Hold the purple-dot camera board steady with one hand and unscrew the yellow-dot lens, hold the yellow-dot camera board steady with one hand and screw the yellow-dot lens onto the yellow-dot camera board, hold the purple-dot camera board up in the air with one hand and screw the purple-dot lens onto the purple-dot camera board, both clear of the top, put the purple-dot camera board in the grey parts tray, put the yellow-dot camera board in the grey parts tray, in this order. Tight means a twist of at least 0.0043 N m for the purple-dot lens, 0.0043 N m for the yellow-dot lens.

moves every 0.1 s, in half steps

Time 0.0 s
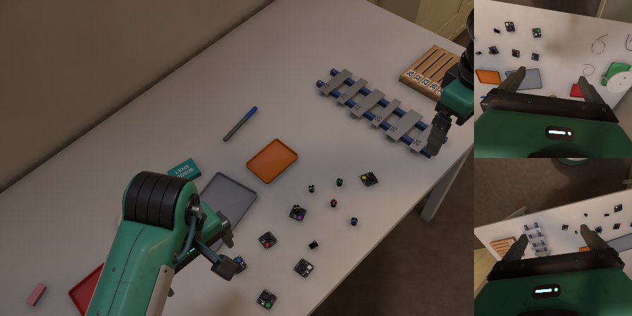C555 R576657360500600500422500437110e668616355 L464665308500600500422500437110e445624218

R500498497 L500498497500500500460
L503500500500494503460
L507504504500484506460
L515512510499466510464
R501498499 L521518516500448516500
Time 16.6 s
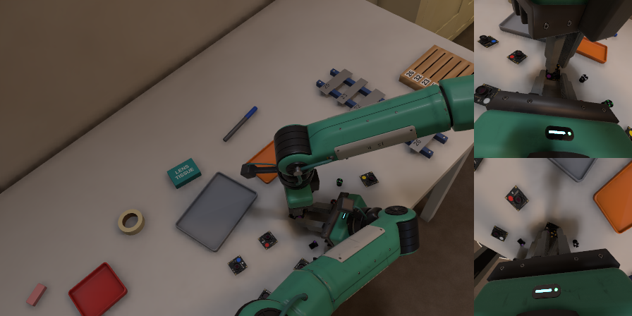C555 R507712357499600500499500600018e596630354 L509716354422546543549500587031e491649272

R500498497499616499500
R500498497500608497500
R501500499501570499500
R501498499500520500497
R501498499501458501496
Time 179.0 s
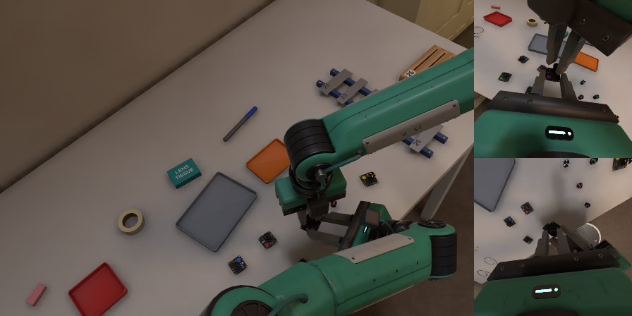C555 R512686338499600498596502528017e600603349 L513691336423546544549500587031e487620269

R500498497501376501500
R500498497501376501500e499528510
R500498497502378504500
R500498497502378504500
R501498499500378503500
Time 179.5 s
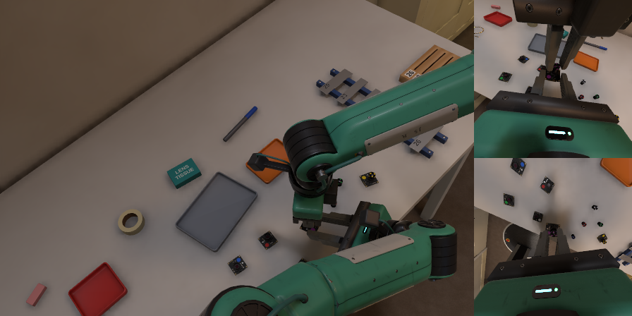C555 R512686338499600499518501598017e602610353 L513691336423546544549500587031e487621269

R501500499500378503500e498524506
R500500497502378504500
R498498496502378504500
R500498497500376503500
R500498500501386501500e499520504
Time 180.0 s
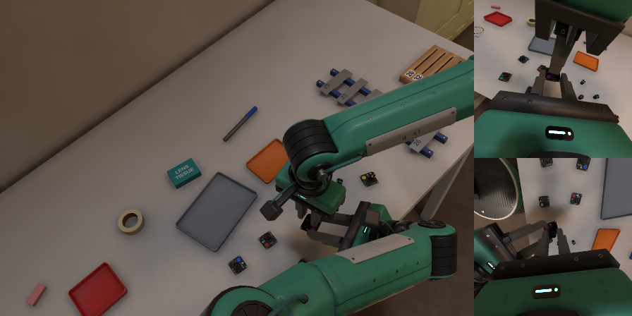C555 R512687338499600498413500550017e603616355 L514691336423546544549500587031e487621269

R501500499501428501500
R500498497501480501497
R500498497500544500496
R500498497500594497500
R500498497498618496497e491482492
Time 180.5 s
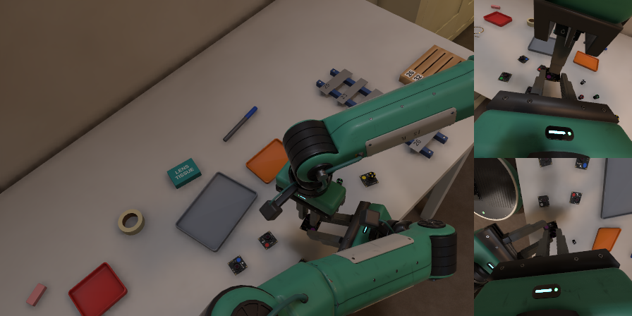C555 R512687338499600499427500569014e602616355 L513691336423546544549500587031e487621269

R500498497500622497500
R500498497500622497496
R501498496499624499509
R501498496499624499500e494478492
R501498496498622496500
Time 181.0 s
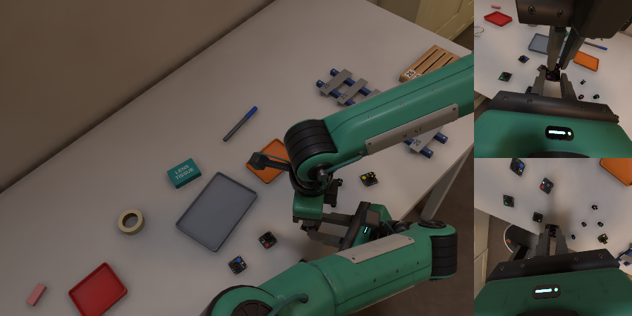C555 R512687338499600499529502596013e602610353 L514691335423546544549500587031e487621269

R501498496498622496500
R501500496498624496500
R501498496500624497500e491474486
R500498494500622497500
R500498494498622496500
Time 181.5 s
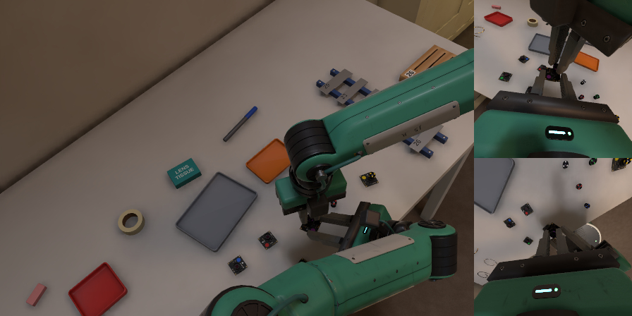C555 R512687338499600499599501515014e600603350 L513691335422546544549500587031e487621269

R500498494497622497500e486472482
R500500494499622499500
R500498494500616497500
R501498496500572497500
R500498497499518499510
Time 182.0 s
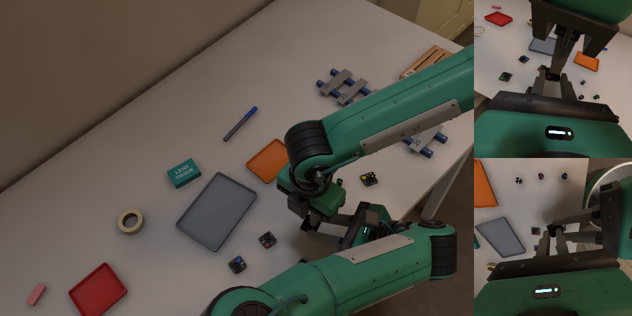C555 R512687338499600499576500435015e598595345 L513691335423546544549500587031e487621269

R500498497499454501504
R500498497500406503497
R501496499502382504500
R500496497502378504500
R500496497501376501500e502530513
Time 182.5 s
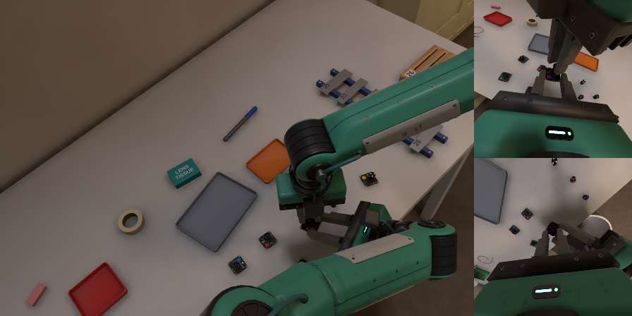C555 R512686338499600498599501517019e600602349 L514691336423546544549500587031e487621269

R500498497501378501500
R500498497502378504497
R501500499502378504500
R501498499502378504500e502526510
R500498497500376503500
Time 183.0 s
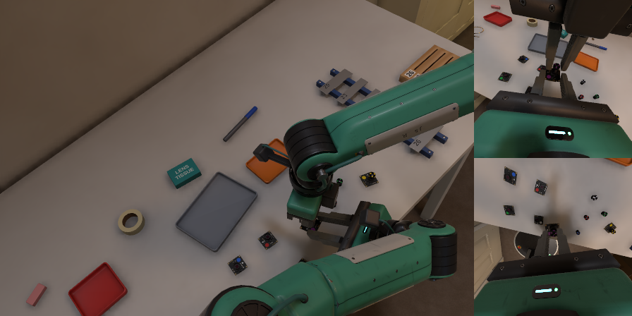C555 R512686338499600499528502596018e602609352 L514691336423546544549500587031e487621269

R500498497500378503500
R500500497503378503500e499526507
R500500497502378504500
R500500497500378503500
R501500499501378501500e499520504
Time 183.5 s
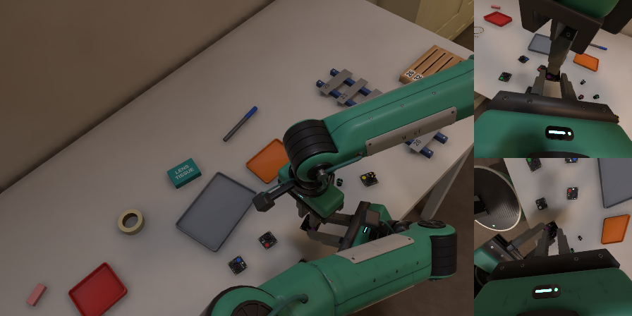C555 R512687338499600498426501568018e603615354 L513691336423546544549500587031e487621269

R501498499503386503500
R500496497500428503500
R500498497500480500497
R500500497499544499496
R500500497500594497500e494486495
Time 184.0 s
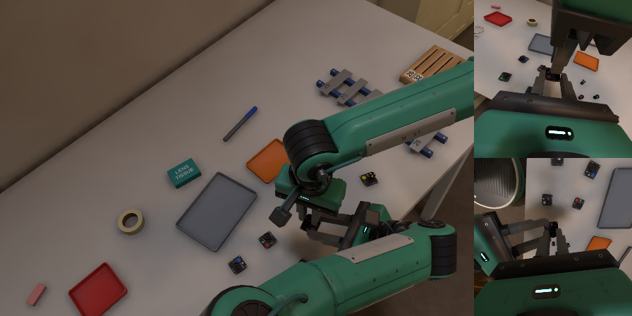C555 R512687338499600498414500551014e603617355 L513691336423546544549500587031e487621269

R500498497500618497497
R500498497500622497500
R500498497500624497496
R500498497500624497509e492478491
R501498496500622497500
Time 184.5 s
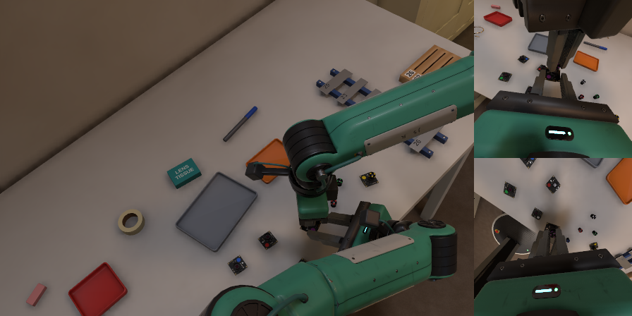C555 R512687338499600499508501600013e602612353 L513691336423546544549500587031e487621269

R501498496500622497500
R501498496497622497500
R501498496497622497500e491478489
R501498496498624496500
R500498494500622497500
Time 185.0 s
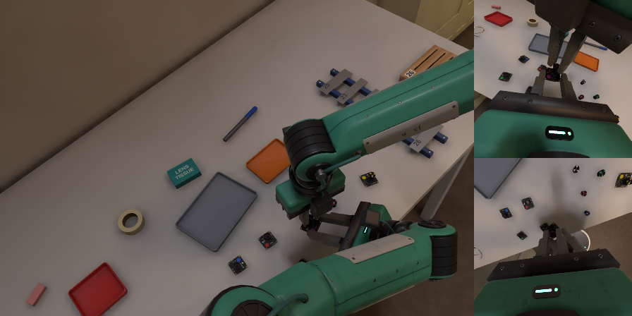C555 R512687338499600498588501547014e601605350 L514691335422546544549500587031e487621269

R500498494500622497500
R500500494498622496500e486474482
R500498494497622497500
R498498496499614499500
R500498494499572499500
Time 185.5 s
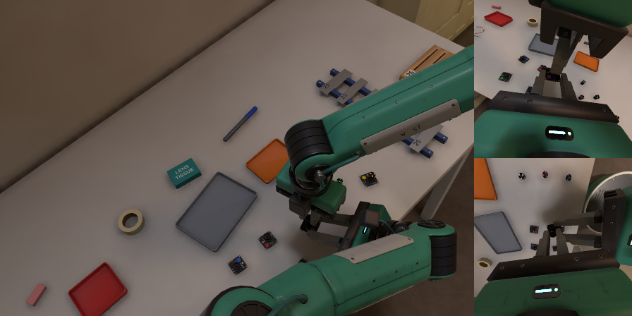C555 R512687338499600499578500437014e599597346 L513691335423546544549500587031e487621269

R501498496499528499500
hold
hold
R498498496501448501510
R498498496500398503504
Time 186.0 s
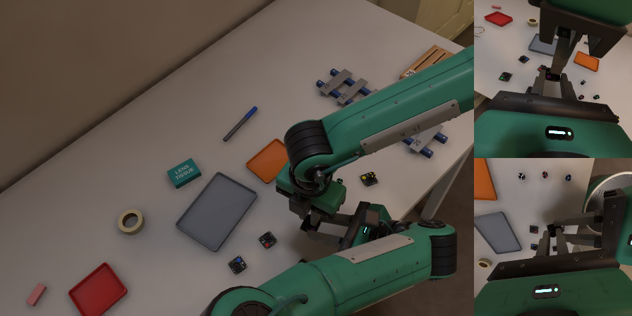C555 R512687338499600499588500452023e599597346 L513691335423546544549500587031e487621269

R500496497500378503500e505534518
R501496499500378503500
R500496497502376504500
R500500497502378504500
R500498497502378504500e503526511
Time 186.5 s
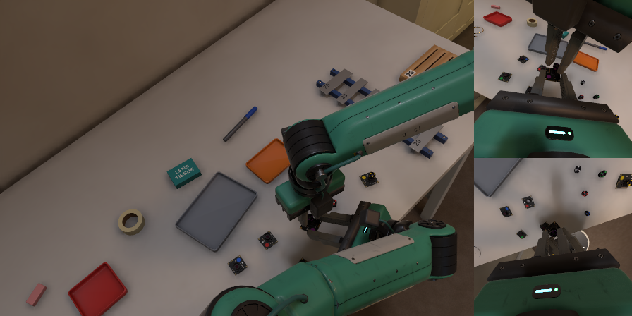C555 R512687338499600499582502558017e601606351 L514691336423546544549500587031e487621269

R501498499500378503500
R500498497500376503500
R501500499502376504500
R500498497502378504500e499524507
R500498497503380503500
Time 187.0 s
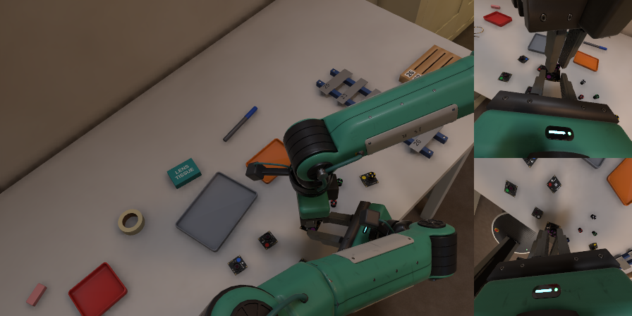C555 R512686338499600498484502599017e602612353 L514691336423546544549500587031e487621269

R500498497503378503500
R500500497500378503500
R500500497500376503500e499522504
R501500499500386503500
R500496497501428501500
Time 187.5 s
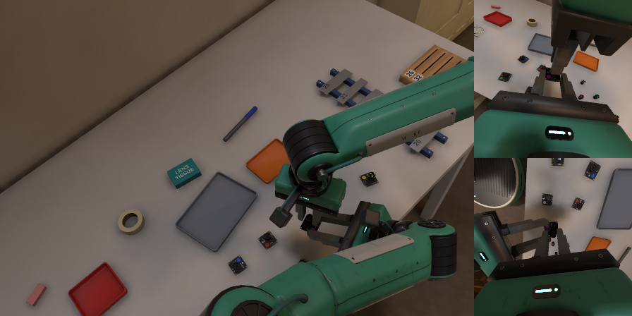C555 R512687338499600498406500535017e603617355 L513691336423546544549500587031e487621269

R500498497501480501497
R500500497500544500496
R501500499500594497500e494486495
R501498499498620496497
R500498497500624497500
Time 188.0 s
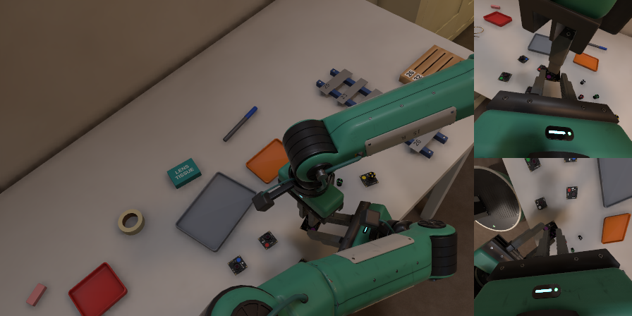C555 R512687338499600498435501576013e602615354 L514691336423546544549500587031e487621269

R500498497500624497496
R500498497500624497509e494480492
R501498496500622497500
R501498496500622497500
R501498496497620497500e491476489
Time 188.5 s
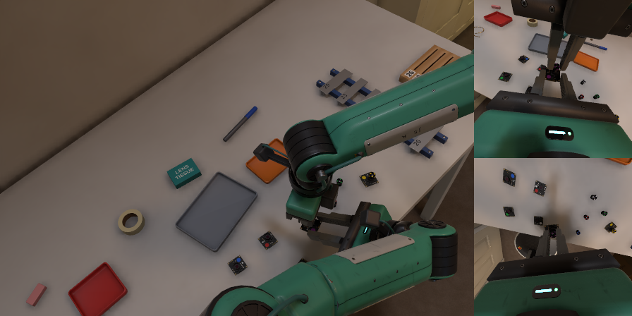C555 R512687338499600499550501587013e602610352 L514691335423546544549500587031e487621269

R501498496497622497500
R501498496498622496500
R500500494498622496500
R500498494498622496500
R500498494500622497500
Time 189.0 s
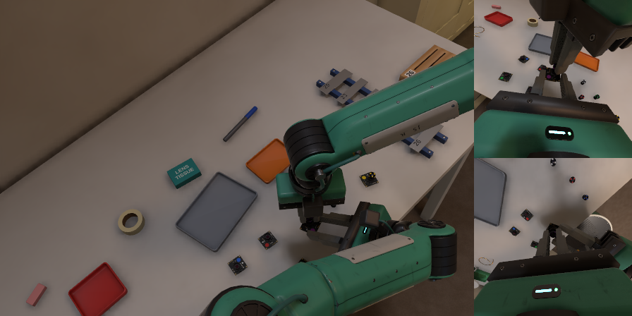C555 R512687338499600499600501494014e600603349 L513691335422546544549500587031e487621269

R500498494500622497500
R500498494499614499500e485472481
R500498494499574499500
R500498494499522499510
R500498497500456500504
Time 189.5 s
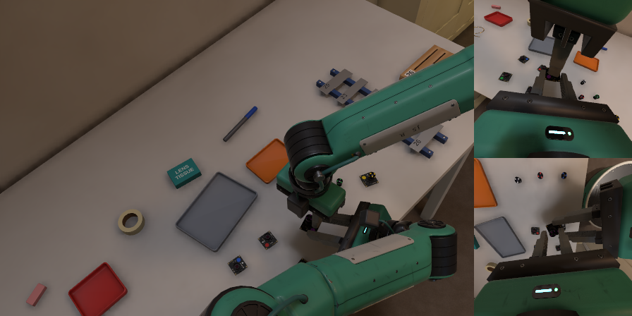C555 R512687338499600499578500438024e598596346 L513691335423546544549500587031e487621269

R500498500500404503497
R501496499500380503500
R500496497500376503500
R500496497502378504497
R500498497502378504500e503528511
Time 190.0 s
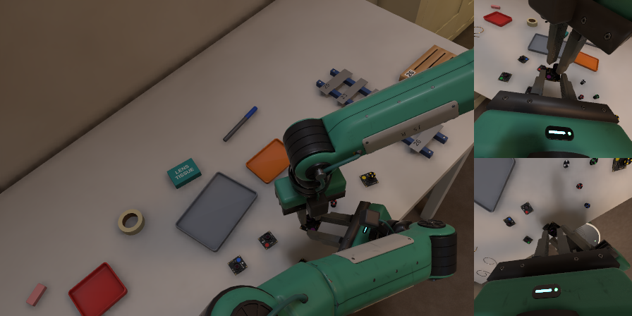C555 R512686338499600498592501538017e601605350 L513691336423546544549500587031e487621269

R501500496502378504500
R500498497502378504500
R500498497500378503500
R500498497501376501500e499524507
R500500497503376503500
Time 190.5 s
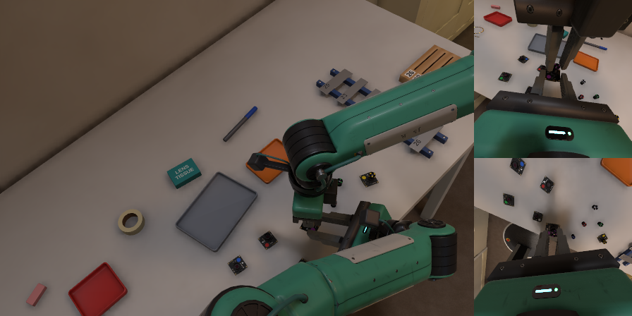C555 R512687338500600498518502598017e602611353 L513691336423546544549500587031e487621269

R500498497502376504500
R500500497500378503500e500522506
R501500499500378503500
R500498497502378504500
R500498497502386504500
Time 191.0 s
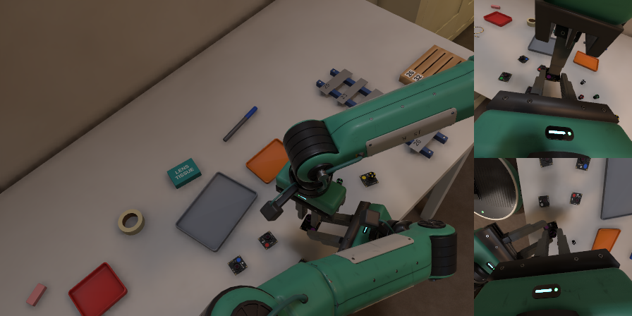C555 R512687338499600498419500559017e603616355 L513691336423546544549500587031e487621269

R500498497501426501500
R501500499500478500497
R500498497499544499496e493492496
R500498497500596497500
R500498497500620497497
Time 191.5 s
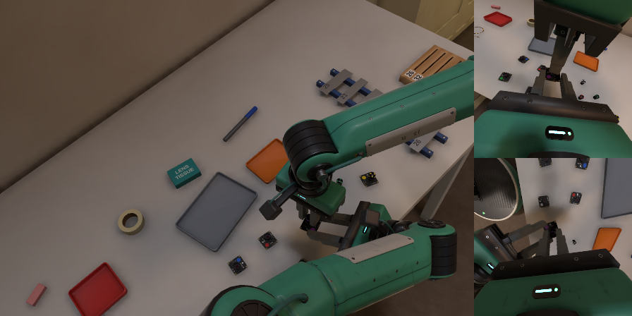C555 R512687338499600499428500569013e602616355 L513691336423546544549500587031e487620269

R500498497500622497500
R501498499500622497496e495482493
R500498497500622497509
R501498496498622496500
R501498496497622497500e494480492
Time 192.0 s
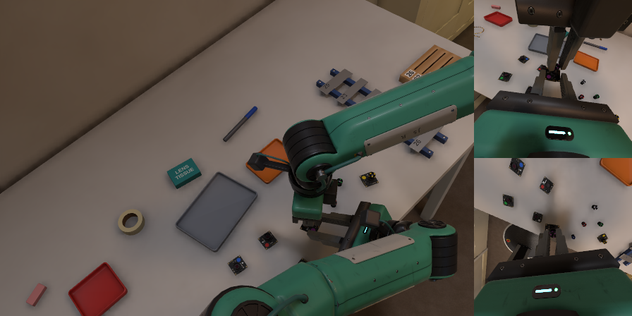C555 R512687338499600499529502596013e602611353 L514691335423546544549500587031e487621269

R501498496499622499500
R501498496500622497500
R501498496498622496500
R500498494498622496500e486476485
R500500494498622496500
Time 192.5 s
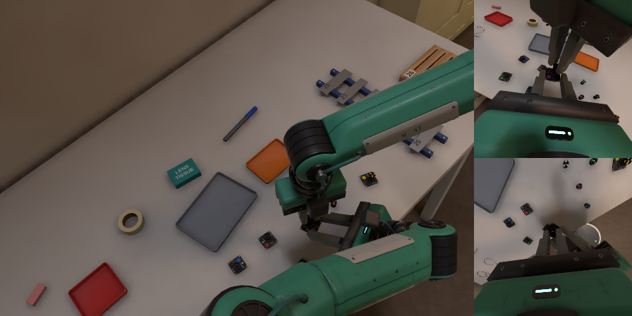C555 R512687338499600499599501516013e601605350 L513691335422546544549500587031e487621269

R500498494498624496500
R500498494499622499500
R501498496499616499500e486472482
R501498496499574499500
hold
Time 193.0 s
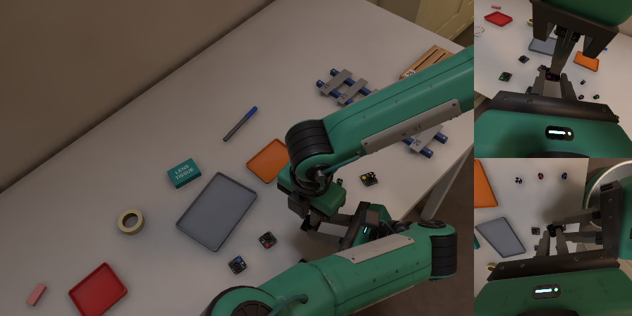C555 R512687338499600499575500434013e599597346 L513691335423546544549500587031e487621269

hold
hold
R498498496500450500510
R498496496501400501504
R500496497500378503500
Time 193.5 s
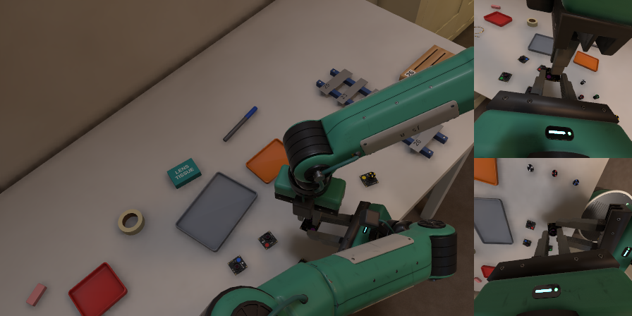C555 R512687338499600499596500473017e599600348 L513691336423546544549500587031e487621269

R501498499500378503500
R501498499502376504500e504532514
R500496497502378504500
R498496496500376503500
R500498497500378503500
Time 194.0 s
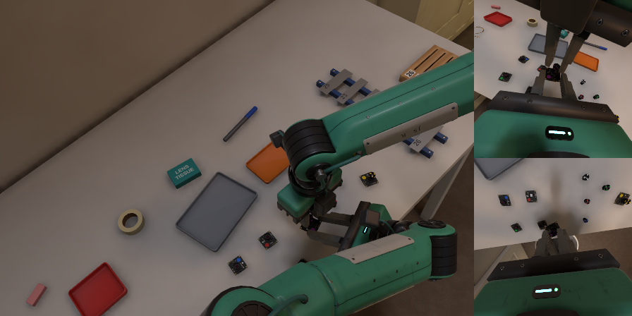C555 R512686338500600498567502574017e601608352 L513691336423546544549500587031e487621269

R501500499502378504500e502526510
R501498499502378504500
R500498497502376504500
R500500497500378503500e498524506
R500500497501378501500
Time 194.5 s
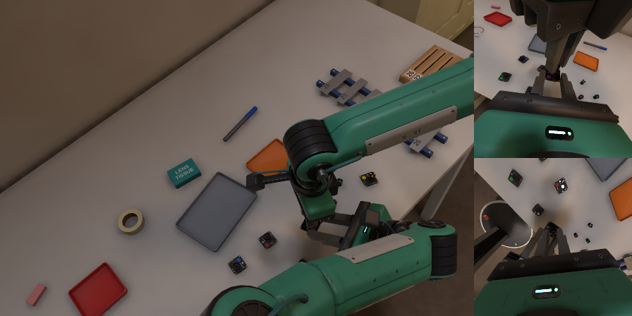C555 R512687338499600498463501593017e602614354 L514691336423546544549500587031e487621269

R500498497503378503500
R500498497502376504500
R501500499500384503500e499520504
R501498499500428503500
R500498497500480500497
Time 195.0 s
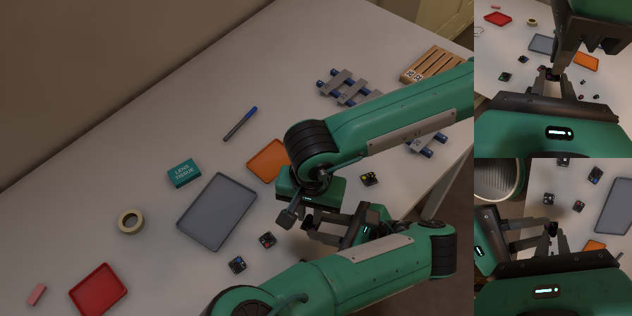C555 R512687338499600498405499531017e603618355 L513691336423546544549500587031e487620269

R500498497500544497496
R500498497500594497500
R500498497500618497497
R500498497500624497500e495482493
R500498497500624497500
